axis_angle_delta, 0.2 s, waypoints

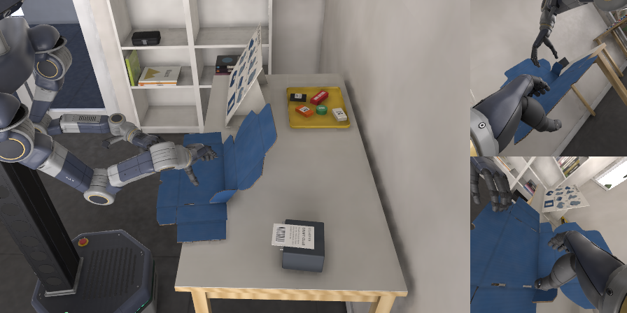R 541 -122 915, 28 11 -95, 32 93 20, 83, tips 15 -2 124, 21 96 125, 4 96 125, -13 97 122, -28 97 106. L 391 46 813, 50 -44 -75, -56 50 -67, 72, tips 15 -4 124, 21 -91 125, 4 -90 125, -12 -91 122, -27 -93 108. Base. Camera 600 -1073 1768, 4 76 -65, 99 -10 -5

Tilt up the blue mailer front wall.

right position: 0.1 1.5 -0.5; rotation: -0.57 0.48 0.67 8.6; gripper: 8.3; thumb: 0.0 0.0 0.0; index: 0.1 0.1 0.1; middle: 0.0 0.0 0.0; ring: 0.0 0.0 0.0; little: 0.0 0.0 0.0
left position: 0.4 -0.3 -0.1; rotation: 0.21 -0.12 -0.97 0.4; gripper: 7.2; thumb: 0.0 0.1 0.0; index: 0.0 0.0 0.0; ring: 0.0 0.0 0.0; little: 0.0 0.0 0.0
base: 0.0 0.0 0.0
